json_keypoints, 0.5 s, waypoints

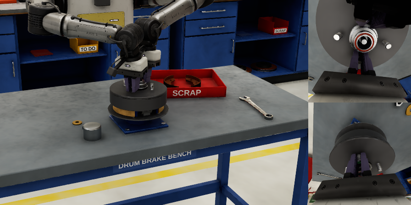R 631 -75 148, -10 10 -99, -73 -68 0, 11. L 569 -8 147, 9 -10 -99, -73 -68 1, 11. Base. Camera 2049 -641 682, -85 39 -36, 41 91 1
{"right": {"points": [643.2, -86.6, 266.6, 642.9, -64.3, 147.6, 620.1, -85.4, 147.8]}, "left": {"points": [558.8, 3.9, 265.8, 557.9, -18.8, 147.0, 580.6, 2.4, 146.8]}, "base": [0.0, 0.0, 0.000]}

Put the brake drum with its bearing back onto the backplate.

{"right": {"points": [639.9, -76.5, 250.9, 632.6, -54.6, 132.7, 618.2, -68.5, 132.7]}, "left": {"points": [566.8, -0.9, 251.9, 574.4, -22.8, 133.7, 588.7, -8.9, 133.7]}, "base": [0.1, 0.0, 0.000]}
